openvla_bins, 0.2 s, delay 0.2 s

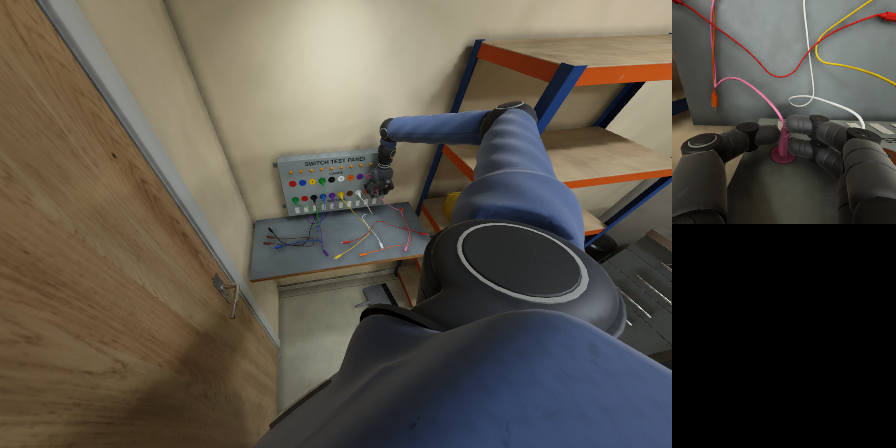R 221 -156 1192, -2 65 76, -99 10 -11, 6, tips 0 -16 158, 15 11 159, -15 16 159. Base. Head -44 46. Camera 912, 0 -69 -73

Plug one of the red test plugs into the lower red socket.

136 131 107 128 128 128 39 128 129 128 128 127 128 128 128 128 128 128 128 128 128
